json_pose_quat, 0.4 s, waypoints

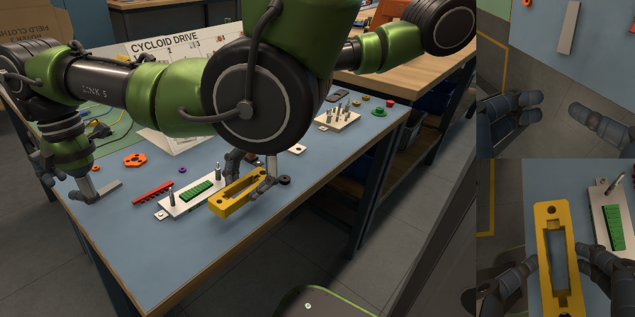R 281 80 59, 10 44 -89, 98 -21 0, 40, tips 0 -26 144, 12 30 147, -12 32 146. L 534 302 87, 46 8 -88, -88 -7 -46, 27, tips 0 23 129, 12 -22 131, -12 -22 131. Base. Camera 27 474 449, 47 -68 -56, -83 -56 0
{"right": {"position": [0.281, 0.080, 0.059], "rotation": [0.146, -0.757, -0.610, -0.182], "gripper": 0.040, "thumb": [0.000, -0.026, 0.144], "index": [0.012, 0.030, 0.147], "middle": [-0.012, 0.032, 0.146]}, "left": {"position": [0.534, 0.302, 0.087], "rotation": [0.190, -0.715, 0.656, -0.146], "gripper": 0.027, "thumb": [0.000, 0.023, 0.129], "index": [0.012, -0.022, 0.131], "middle": [-0.012, -0.022, 0.131]}, "base": [0.000, 0.000, 0.000]}

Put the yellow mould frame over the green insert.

{"right": {"position": [0.357, 0.097, 0.107], "rotation": [0.141, -0.763, -0.603, -0.187], "gripper": 0.026, "thumb": [0.000, -0.007, 0.138], "index": [0.012, 0.007, 0.141], "middle": [-0.012, 0.020, 0.144]}, "left": {"rotation": [0.190, -0.715, 0.656, -0.145], "gripper": 0.028}}
